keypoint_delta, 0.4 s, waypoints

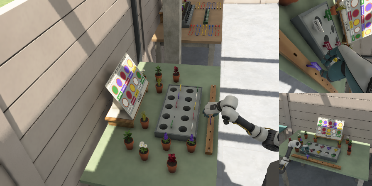R 348 1103 1146, 18 87 46, -96 6 26, 17, tips 14 31 124, 24 63 126, 6 63 126, -10 40 66, -22 39 60. Base. Camera 1161, -6 61 79, 100 9 0

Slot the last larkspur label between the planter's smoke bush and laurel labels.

R499529499490500504513498499t501505500i500494500m500493500r500500500l500500500 B500500500
